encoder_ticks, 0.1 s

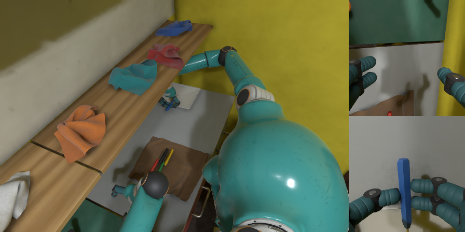R joints 49 88 -42 96 90 -79 32, 443 -469 855, 1 1 -100, 98 -19 1, 10, tips 0 -15 129, 12 12 130, -12 12 130. L joints 78 55 -57 139 -131 102 80, 437 123 951, 57 0 -82, 80 -20 56, 79, tips 0 49 145, 12 -47 147, -12 -48 147. Torso joints 451. Base. Camera 155 351 1659, 22 -67 -71, -97 -24 -7
2606,3053,1574,3137,3067,1151,2409,10,0,-15,129,12,12,130,-12,12,130,2939,2673,1398,3627,556,3210,2957,79,0,49,145,12,-47,147,-12,-48,147,451,0,0,2048

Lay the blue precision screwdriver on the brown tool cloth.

2621,3032,1573,3203,3044,1134,2493,0,0,-12,128,12,10,129,-12,10,129,2939,2673,1398,3627,556,3210,2957,79,0,49,145,12,-48,147,-12,-48,147,451,0,0,2048
